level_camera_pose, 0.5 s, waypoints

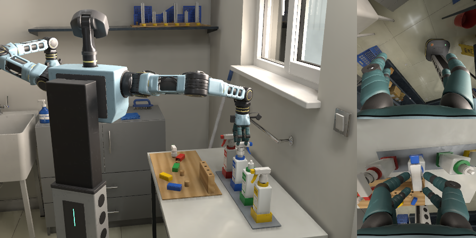R 284 595 1667, -1 100 0, 11 0 -99, 25, tips 19 -20 131, 19 21 131, -19 21 131, -19 -20 131. L -688 404 2080, 0 100 0, 95 0 -31, 112, tips 19 66 131, 19 -66 131, -19 -66 131, -19 66 131. Base. Camera 840, 0 28 96, 100 0 0
R571649667499600500511500401025t500500500i500500500m500500500r500500500 L328601770500600500595500469112t500500500i500500500m500500500r500500500 B500500500

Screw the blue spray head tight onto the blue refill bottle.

R571652667499600500486500401001t500521491i500470487m500470486r500530486
